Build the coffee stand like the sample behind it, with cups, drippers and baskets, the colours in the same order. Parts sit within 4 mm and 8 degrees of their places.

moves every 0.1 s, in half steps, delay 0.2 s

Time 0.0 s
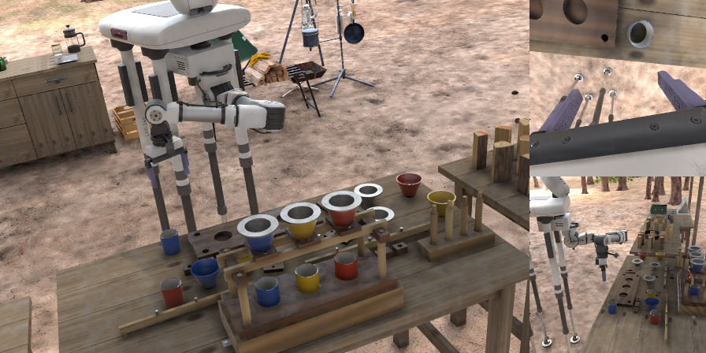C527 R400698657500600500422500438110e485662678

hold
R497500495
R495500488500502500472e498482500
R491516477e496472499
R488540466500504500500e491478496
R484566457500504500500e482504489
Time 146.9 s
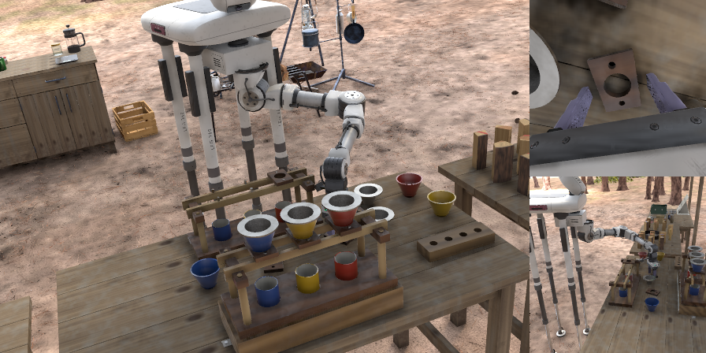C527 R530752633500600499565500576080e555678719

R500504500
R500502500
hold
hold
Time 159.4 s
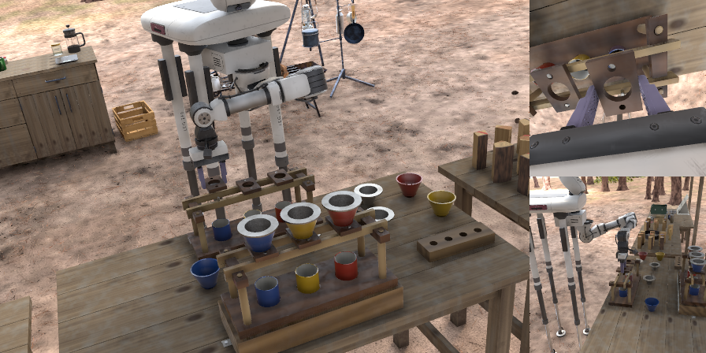C527 R435703645499600501406499466057e520639677

hold
hold
R500500500
R500502500
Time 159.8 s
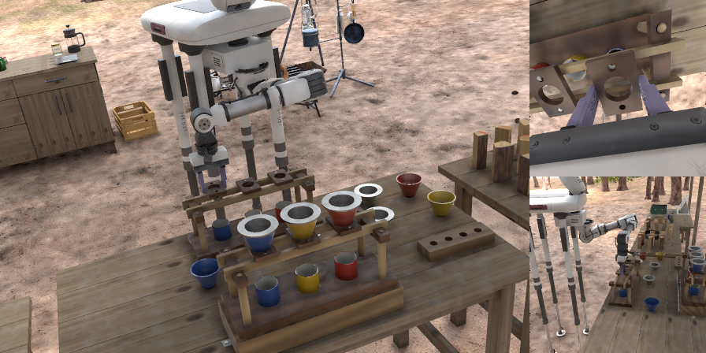C527 R435705645499600501406499466057e520640676

R500504500
R501508502
R501510502
R502512500
R500510500
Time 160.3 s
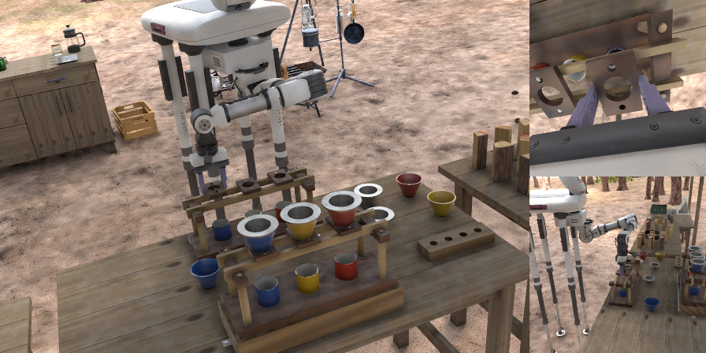C527 R435706645499600501406499466057e520641676

R500510500
R500510500
R500510500
R500510500
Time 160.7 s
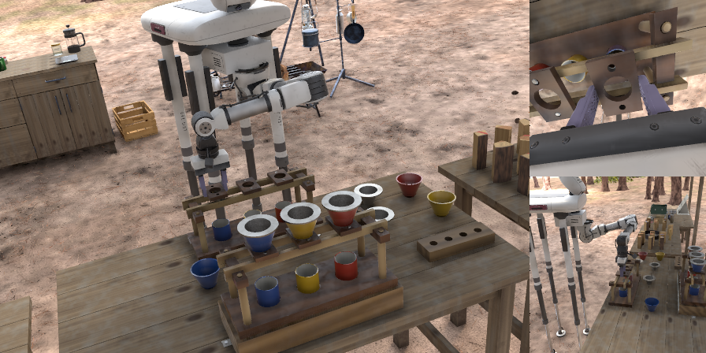C527 R435708645499600501406499466057e520642676

R500512500
hold
hold
R500500500
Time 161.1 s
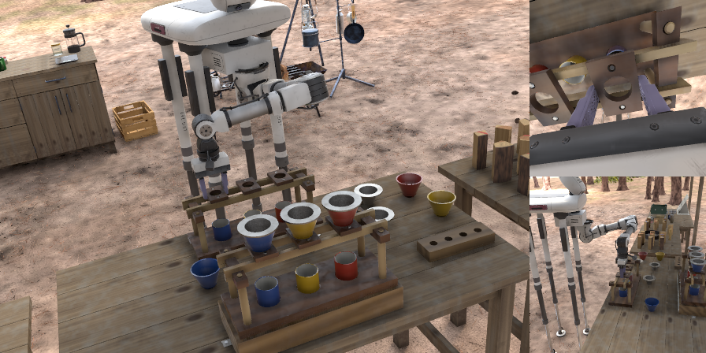C527 R435711645499600501406499466057e520643676

hold
hold
hold
hold
hold
R500500500500500500517
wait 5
R498494500
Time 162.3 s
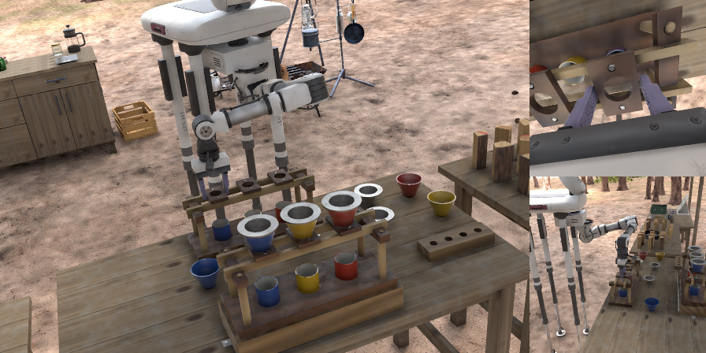C527 R435711645499600501406499466074e520643676

R499482498
R499470489
R496458474500496500500
R492458449500494500536
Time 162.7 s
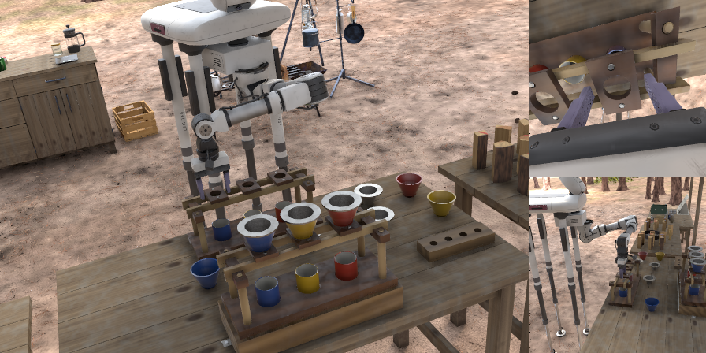C527 R435708644499600501406499466074e520642676

R489476421500490498500
R487498404500488498500e451502471
R486520398498486500500
R487534396498486500500
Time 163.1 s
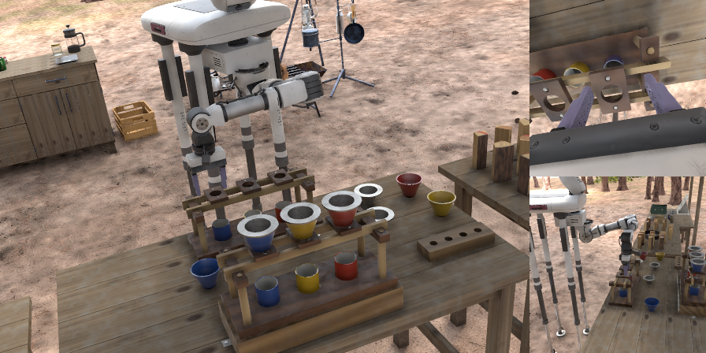C527 R433701632499600501408500460074e512641672

R486548398498488500500
R487556402498488500500
R486562406498488500500e435540471
R488564415498490500500e433542473
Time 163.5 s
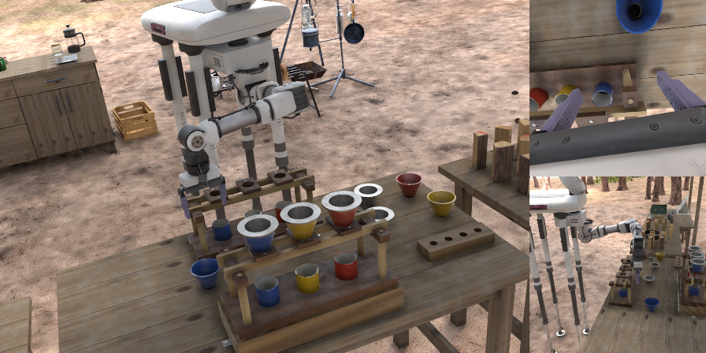C527 R430709610499600501412500452110e500649664

R490564425498490500500e439542481
R492564440498492500500
R494558457
R496546474498498500500
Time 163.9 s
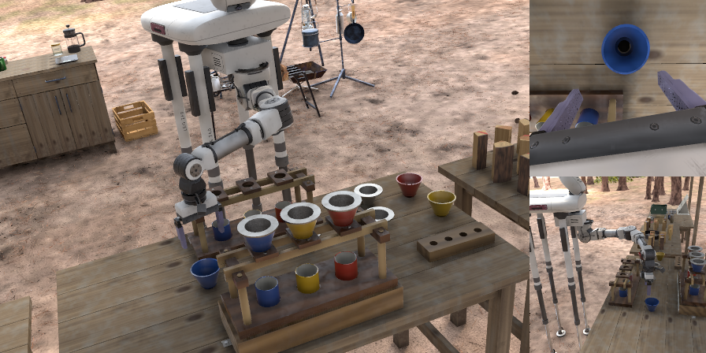C527 R428722593500600501417500445110e486658659

R499534487
R500522494498498500500
hold
hold
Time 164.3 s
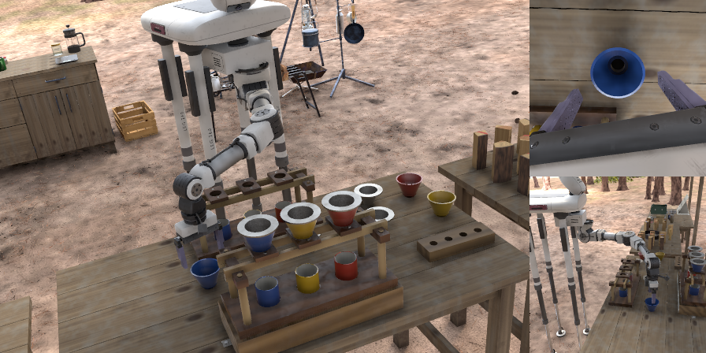C527 R427731588500600501417500444110e482663659

R500500500
hold
R500504500
R500510500
R500520500
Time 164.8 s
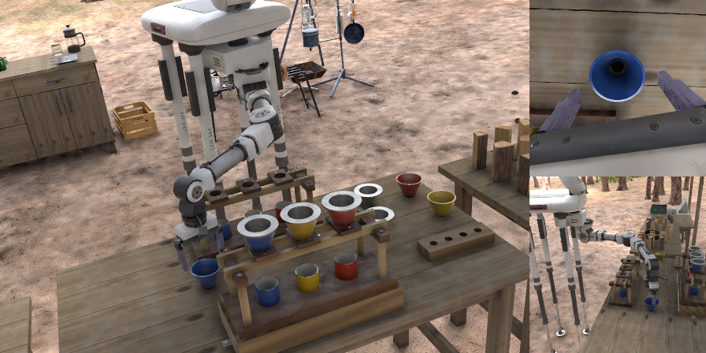C527 R427732587500600500418500443110e482663659

R502528500
R501534502
R500536500e498512501
R500534500
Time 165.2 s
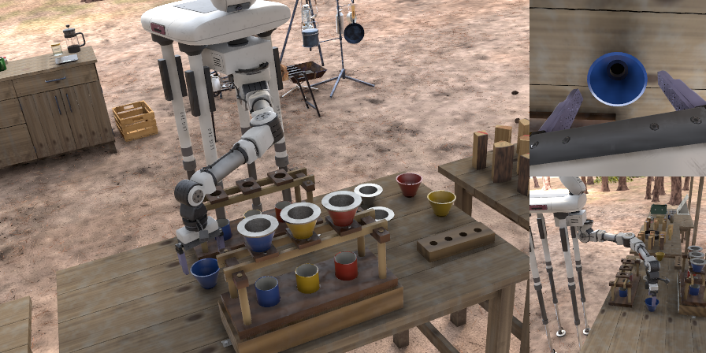C527 R427736587500600500418500443110e482666659

R500524500
R500514500500500500474
R500506500
hold
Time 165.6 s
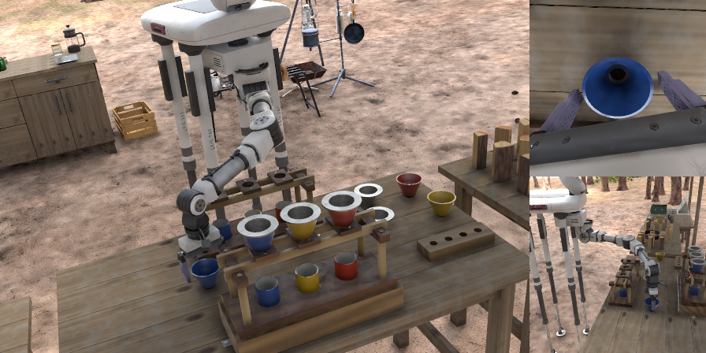C527 R427743588500600500418500443110e481669658

hold
hold
hold
hold
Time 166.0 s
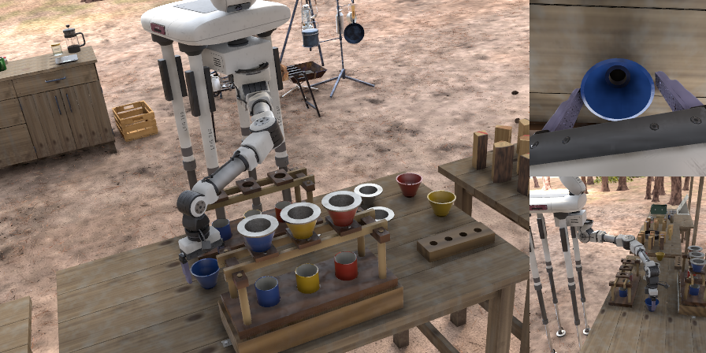C527 R427743588500600500418500443090e481669658

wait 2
R500490500
R500474500
R500454500
R501436504
